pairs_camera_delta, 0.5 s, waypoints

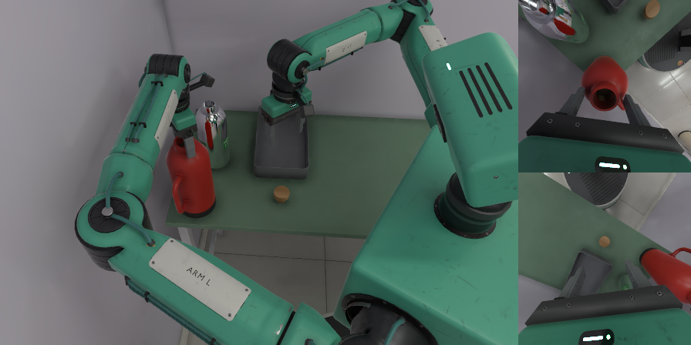R 64 -96 969, 1 65 76, -83 43 -36, 76. L -187 -75 974, 1 64 77, 50 66 -56, 74. Base. Camera 957, -1 -64 -77

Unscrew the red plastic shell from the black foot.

R: position x=+0 y=+0 z=+0 | L: position x=+0 y=+0 z=+0 rotation rx=+0.4 ry=+39.6 rz=+47.2 | base forward=+0 left=+0 turn_left=+0.0
